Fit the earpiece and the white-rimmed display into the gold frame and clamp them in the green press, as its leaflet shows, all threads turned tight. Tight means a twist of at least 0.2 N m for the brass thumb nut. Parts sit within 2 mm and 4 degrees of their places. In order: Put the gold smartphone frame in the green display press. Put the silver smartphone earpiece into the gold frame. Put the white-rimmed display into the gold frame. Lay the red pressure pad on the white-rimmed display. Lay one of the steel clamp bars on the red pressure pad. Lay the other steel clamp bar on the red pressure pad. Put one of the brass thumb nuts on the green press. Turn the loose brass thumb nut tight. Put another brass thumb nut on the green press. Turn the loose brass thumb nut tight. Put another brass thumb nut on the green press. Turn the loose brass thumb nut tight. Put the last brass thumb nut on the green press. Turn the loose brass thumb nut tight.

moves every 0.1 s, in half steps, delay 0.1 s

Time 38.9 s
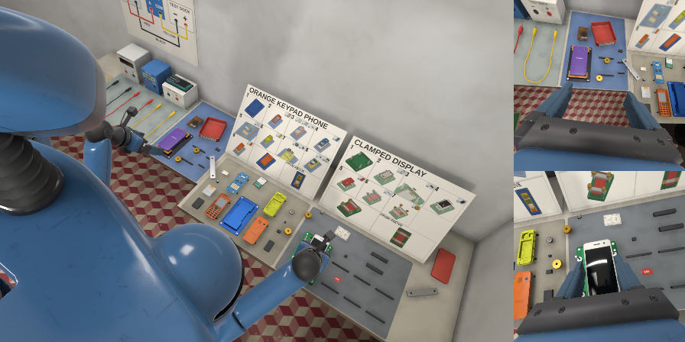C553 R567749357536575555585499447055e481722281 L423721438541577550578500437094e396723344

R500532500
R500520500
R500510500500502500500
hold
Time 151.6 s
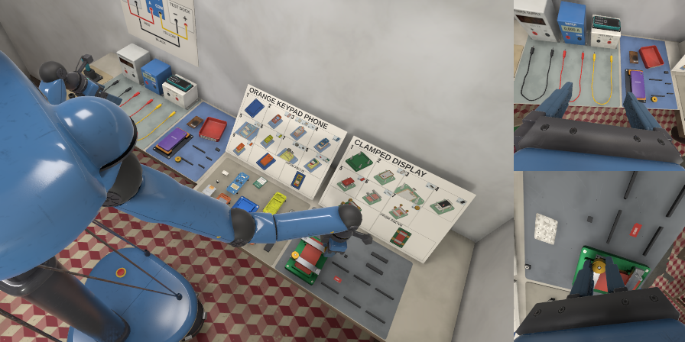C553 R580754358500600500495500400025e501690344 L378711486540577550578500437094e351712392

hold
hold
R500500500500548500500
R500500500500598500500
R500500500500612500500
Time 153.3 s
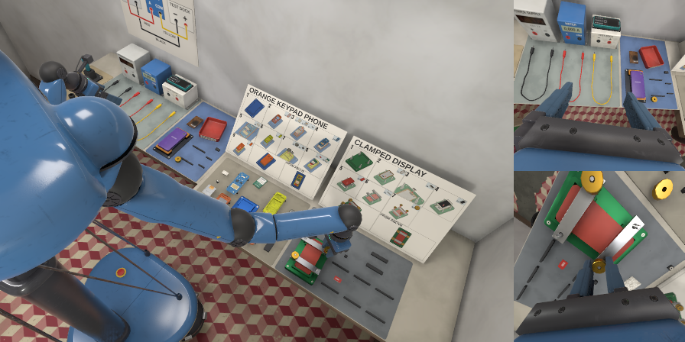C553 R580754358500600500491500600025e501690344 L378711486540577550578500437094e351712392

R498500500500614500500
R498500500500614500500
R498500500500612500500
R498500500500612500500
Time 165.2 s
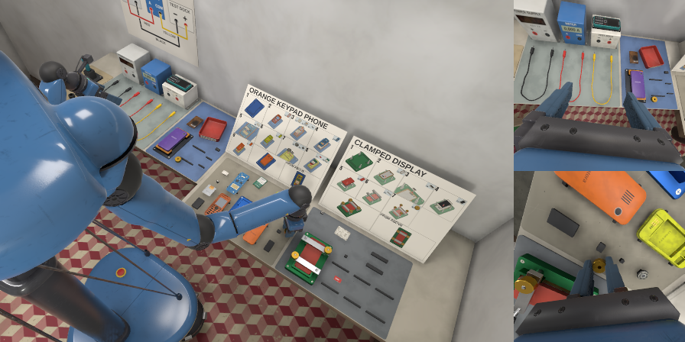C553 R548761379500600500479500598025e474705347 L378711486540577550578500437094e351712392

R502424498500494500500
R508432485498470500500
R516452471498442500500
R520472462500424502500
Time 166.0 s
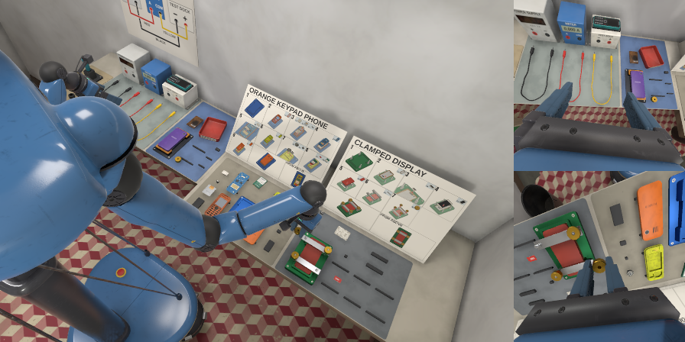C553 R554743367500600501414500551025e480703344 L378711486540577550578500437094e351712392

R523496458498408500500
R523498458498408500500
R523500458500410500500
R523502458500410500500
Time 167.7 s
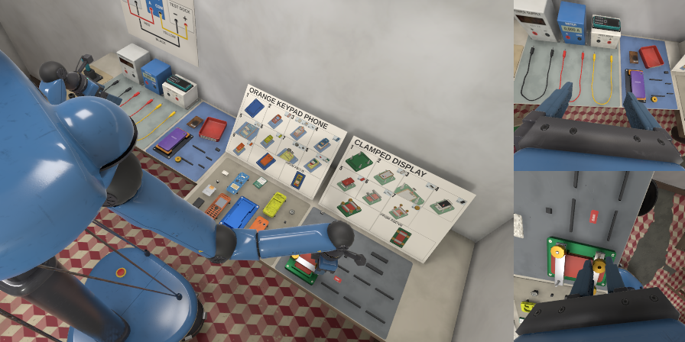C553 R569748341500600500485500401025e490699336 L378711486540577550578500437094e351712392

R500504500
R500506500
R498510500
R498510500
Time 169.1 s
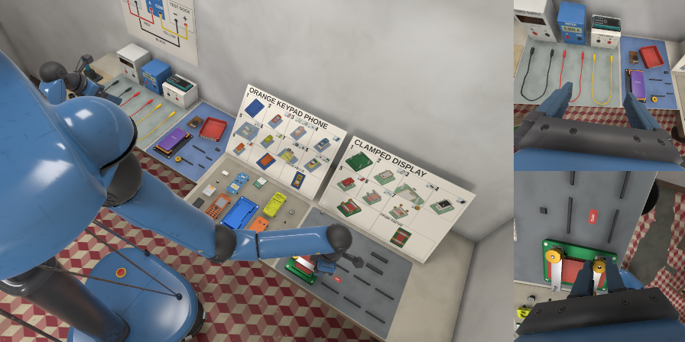C553 R569753341500600500477500403025e490699336 L378711486541577550578500437094e351712392

R498504500500610500500
R498504500500614500500
R498504500500614500500
R498504500500616500500
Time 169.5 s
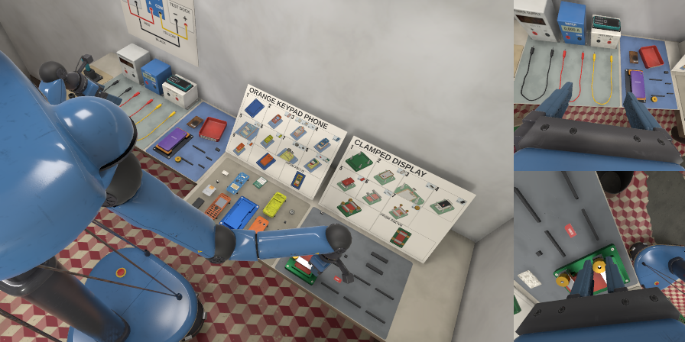C553 R569753341500600500413500451025e489699336 L378711486540577550578500437094e351712392

R498504500500616500500
R498504500500614500500
R498504500500614500500
R498504500500616500500
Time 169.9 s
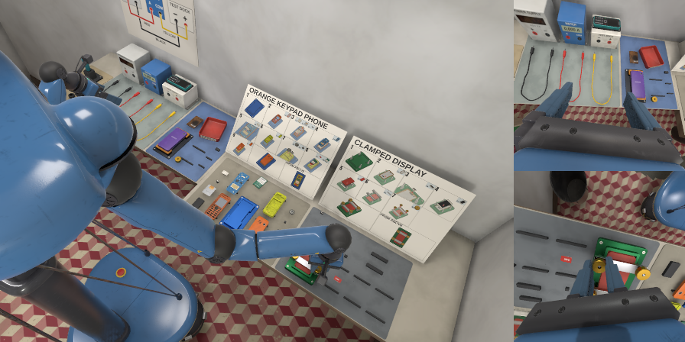C553 R569753341500600500407500536025e489699336 L378711486541577550578500437094e351712392

R498504500500616500500
R498504502500614500500
R500504502500614500500
R500504502500614500500
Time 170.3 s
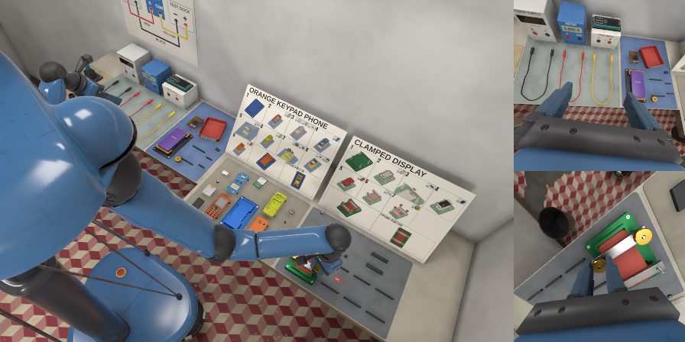C553 R569753341500600500469500595025e489699336 L378711486541577550578500437094e351712392

R500504500500614500500
R500504500500614500500
R500504500500616500500
R500504500500616500500
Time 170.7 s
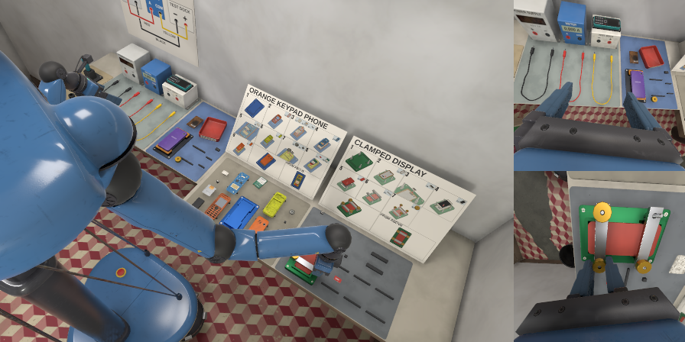C553 R569753341500600500553500585025e489699336 L378711487541577550578500437094e351712392

R500504500500616500500
R500504500500614500500
R500504500500614500500
R500504500500614500500
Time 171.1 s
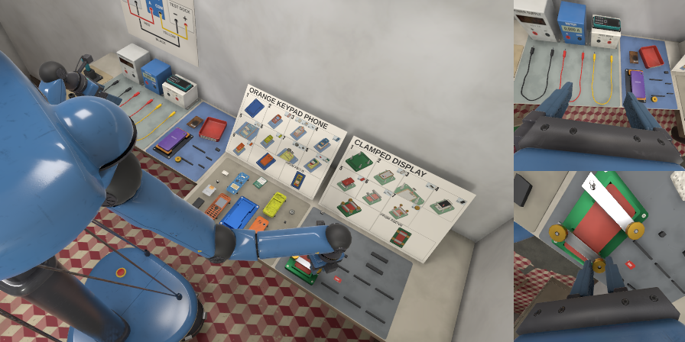C553 R569753341500600500599500513025e489699336 L378711486541577550578500437094e351712392

R500504500500614500500
R500504500500616500500
R500504500500616500500
R500504498500610500510
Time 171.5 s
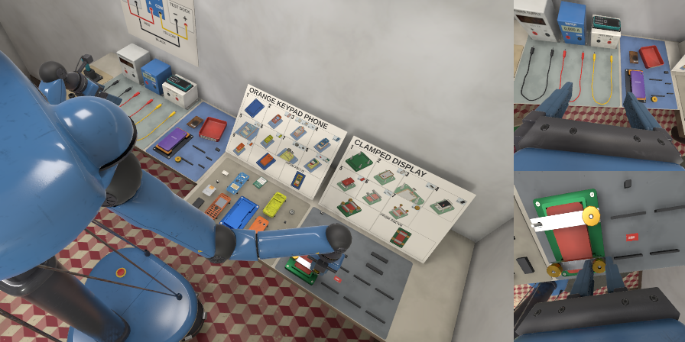C553 R569753341500600500573500432025e490699336 L378711486541577550578500437094e351712392

R500504498500580500507
R500504500500548500500
R500502500500524500500
hold
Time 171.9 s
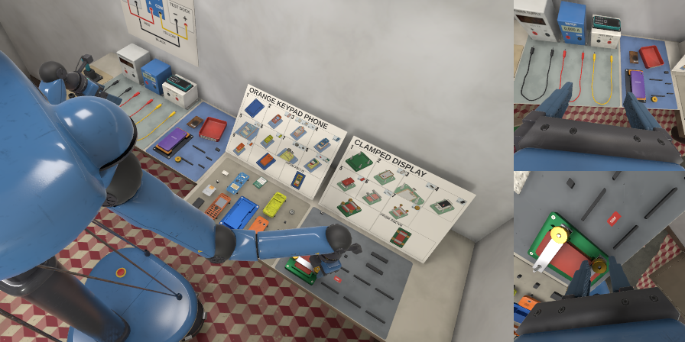C553 R569754341500600500529500404033e489699336 L378711486540577550578500437094e351712392

hold
hold
hold
R500500500500450500500
R500500500500402500500
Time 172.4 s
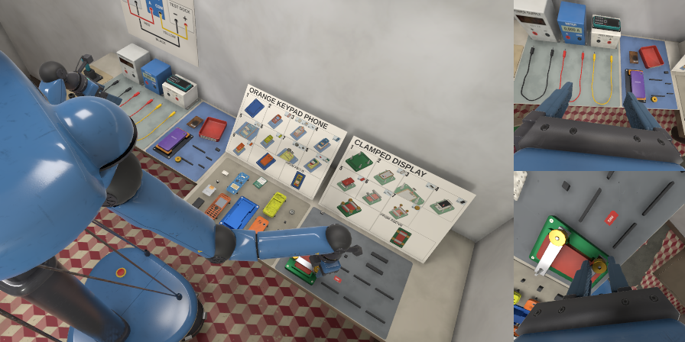C553 R569753341500600500533500406032e489699336 L378711486540577550578500437094e351712392

R500500500500388500500
R498500500500388500500
R498500500500388500500
R500500500500386500500
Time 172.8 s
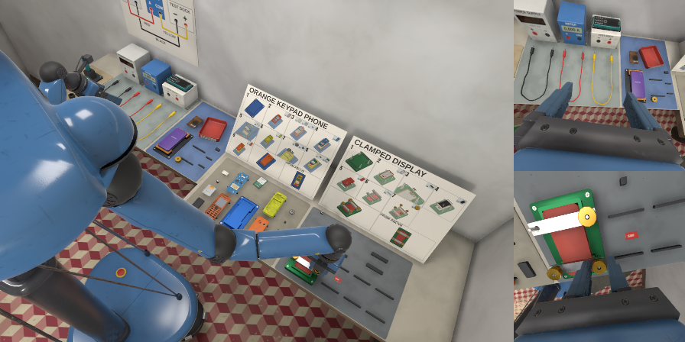C553 R569754341500600500593500464032e489699336 L378711486540577550578500437094e351712392

R500500500500386500500
R500498498500386500500
R500498498500388500500
R500500500500388500500
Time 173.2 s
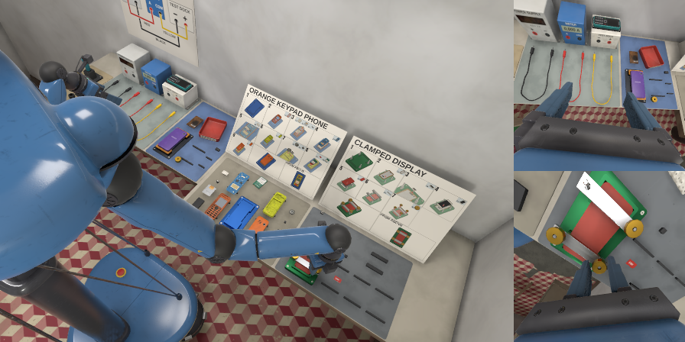C553 R569753341500600500587500549032e489699336 L378711486540577550578500437094e351712392

R498500500500386500500
R498500500500386500500
R500500500500388500500
R500500500500388500500
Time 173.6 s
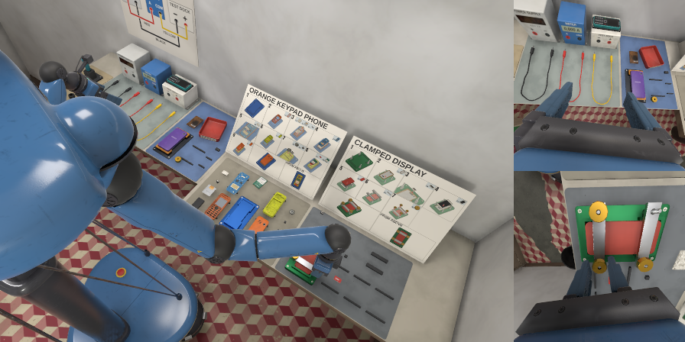C553 R569753341500600500518500598032e489699336 L378711486540577550578500437094e351712392

R500500500500386500500
R500500500500386500500
R500500500500388500500
R500500500498388500500
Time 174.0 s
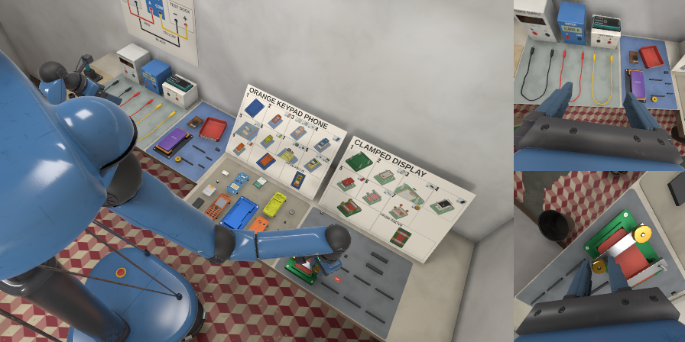C553 R569754341500600500436500577032e489699336 L378711486540577550578500437094e351712392

R500500500498386500500
R500498500500386500500
R500498500500388500500
R500500500500388500500
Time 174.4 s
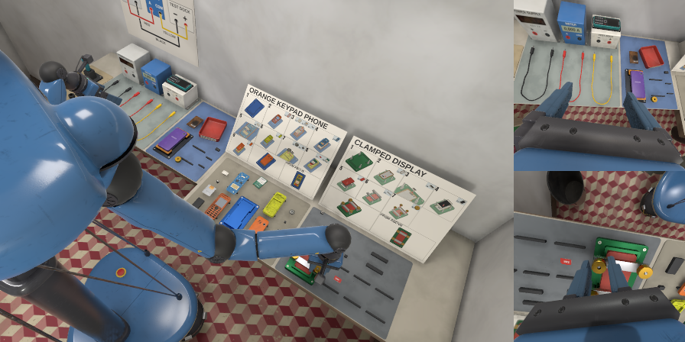C553 R569754341500600500400500500032e489699336 L378711486540577550578500437094e351712392

R500500500500386500500
R500500498500386500500
R500500498500388500500
R500500500500392500480
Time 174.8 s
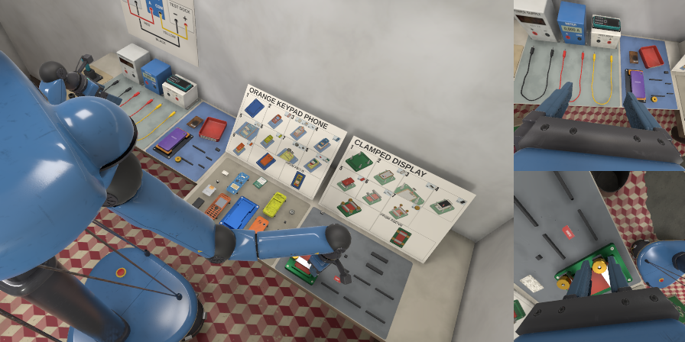C553 R569754341500600500436500423032e489699336 L378711486540577550578500437094e351712392

R500500500500420500500
R500500500500454500500
R500498500500480500500
R500498500500494500500
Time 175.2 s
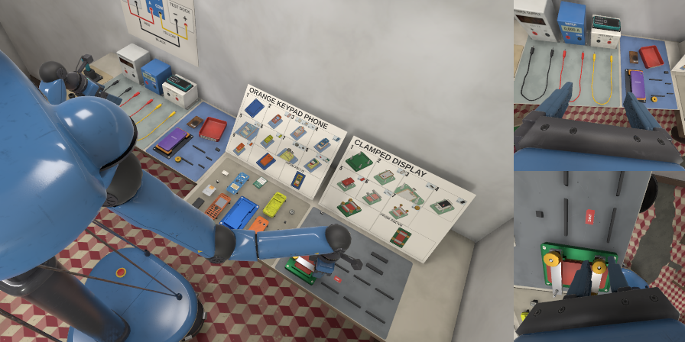C553 R569754341500600500483500402027e489699336 L378711486540577550578500437094e351712392

hold
hold
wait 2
R500498500500548500500
R500498500500598500500
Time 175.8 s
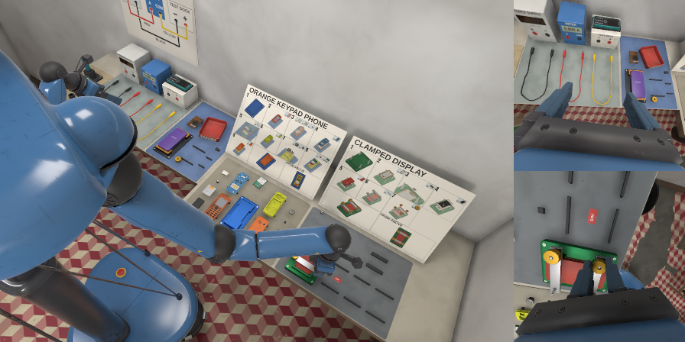C553 R569754341500600500478500402025e489699336 L378711486540577550578500437094e351712392

R500498500500612500500
R500498500500612500500
R500498500500614500500
R500498500500614500500
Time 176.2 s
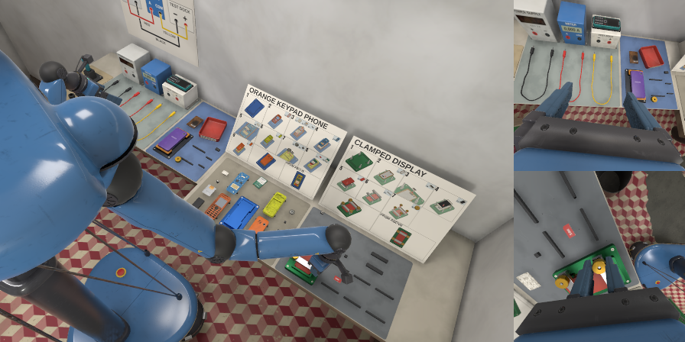C553 R569754341500600500412500453025e489699336 L378711486540577550578500437094e351712392

R500498500500612500500
R500498500500614500500
R500498500500614500500
R500498500500612500500
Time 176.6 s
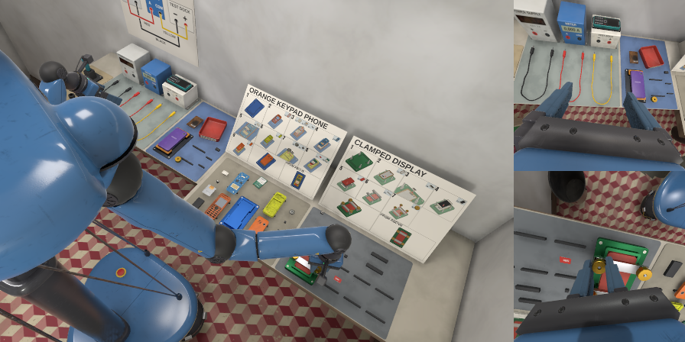C553 R569754341500600500408500538025e489699336 L378711486540577550578500437094e351712392

R500498500500612500500
R500498500500614500500
R500498500500614500500
R498498500500614500500
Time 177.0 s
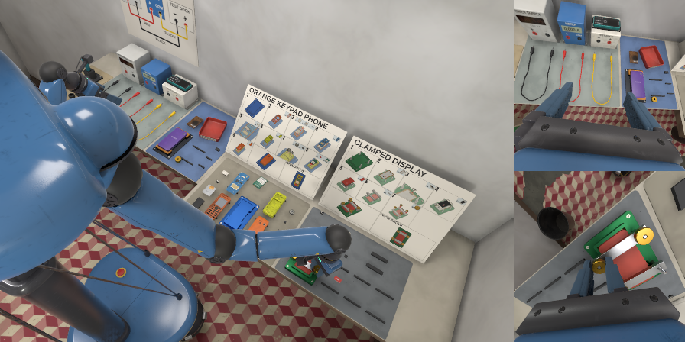C553 R569754341500600500470500595025e489699336 L378711486540577550578500437094e351712392

R498498500500612500500
R498498500500612500500
R500498500500614500500
R500498500500614500500
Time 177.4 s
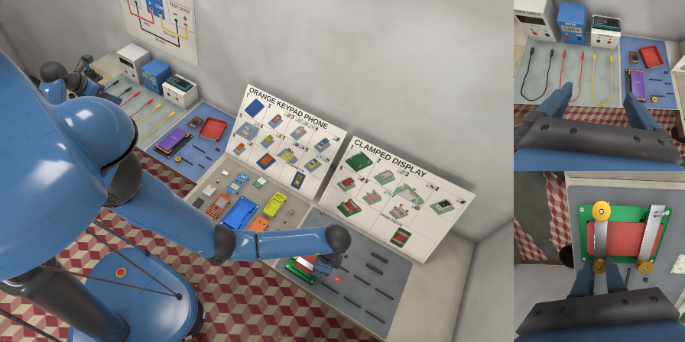C553 R569754341500600500554500584025e489699336 L378711486540577550578500437094e351712392

R500498500500614500500
R500498500500614500500
R498498500500612500500
R498498500500612500500
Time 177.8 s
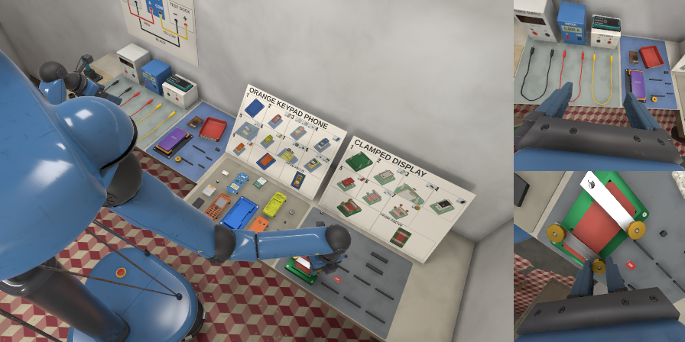C553 R569754341500600500599500512025e489699336 L378711486540577550578500437094e351712392

R500498500500614500500
R500498500500614500500
R500498500500614500500
R500498500500608500510
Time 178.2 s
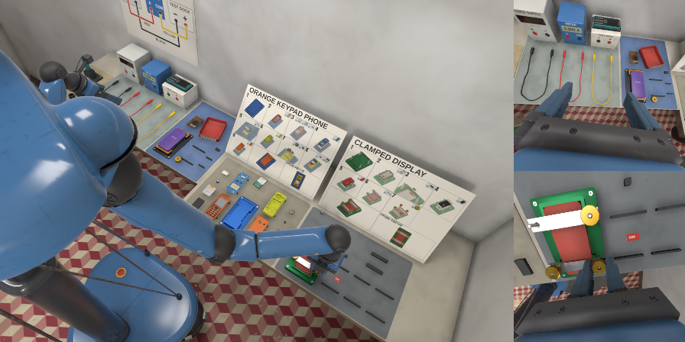C553 R569754341500600500573500431025e489699336 L378711486540577550578500437094e351712392

R500498500500578500507
R500498500500546500500
R500498500500522500500
R498500500
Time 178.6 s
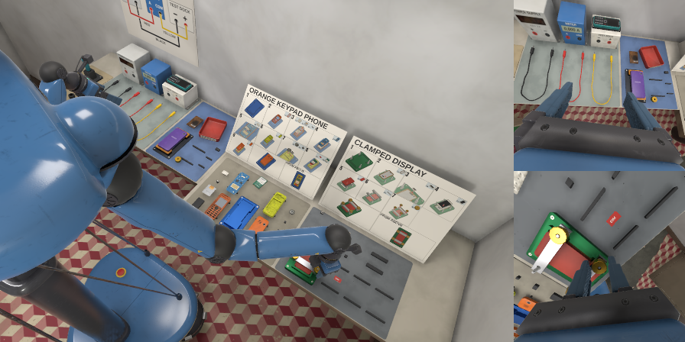C553 R569754341500600500529500404032e489699336 L378711486540577550578500437094e351712392

hold
hold
hold
hold
R500500500500452500500
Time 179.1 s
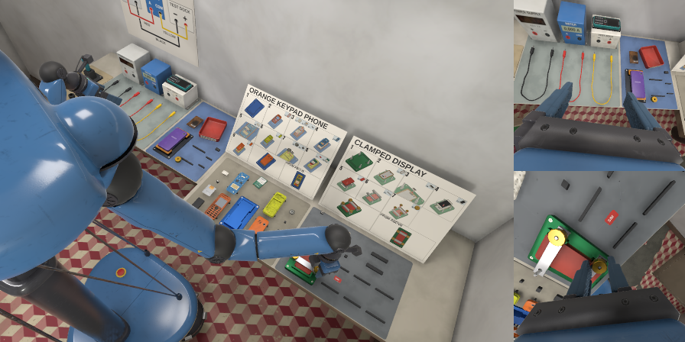C553 R569754341500600500528500404032e489699336 L378711486540577550578500437094e351712392

R500500500500402500500
R500498500500388500500
R500498500500388500500
R500500500500386500500
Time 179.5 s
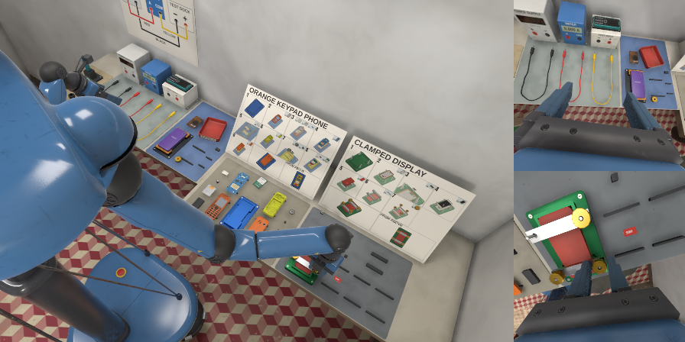C553 R569754341500600500589500454032e489699336 L378711486540577550578500437094e351712392

R500500500500386500500
R500500500500388500500
R500500498500388500500
R500500498500386500500
